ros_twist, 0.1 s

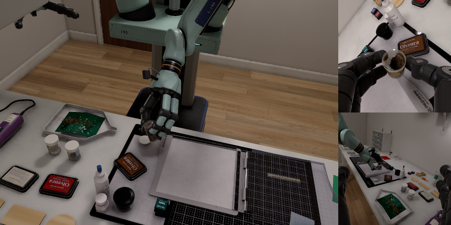R 539 -302 304, 60 79 -7, 80 -59 11, 152, tips 0 -92 177, 15 90 178, -15 90 178. L 753 126 114, 77 -7 -64, -47 -74 -48, 27, tips 0 27 176, 15 -21 178, -15 -24 178. Camera 1329 292 690, -75 -15 -65, -25 97 5

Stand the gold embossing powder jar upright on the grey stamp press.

right_twist: {linear: {x: 0.000, y: 0.000, z: 0.000}, angular: {x: 0.00, y: 0.00, z: 0.00}}
right_gripper: {position: 0.152}
right_thumb: {thumb_x: 0.000, thumb_y: 0.000, thumb_z: 0.000}
right_index: {index_x: 0.000, index_y: 0.000, index_z: 0.000}
right_middle: {middle_x: 0.000, middle_y: 0.000, middle_z: 0.000}
left_twist: {linear: {x: 0.022, y: 0.137, z: 0.001}, angular: {x: -0.56, y: 0.05, z: 0.57}}
left_gripper: {position: 0.012}
left_thumb: {thumb_x: 0.000, thumb_y: 0.000, thumb_z: 0.000}
left_index: {index_x: 0.000, index_y: 0.000, index_z: 0.000}
left_middle: {middle_x: 0.000, middle_y: 0.000, middle_z: 0.000}
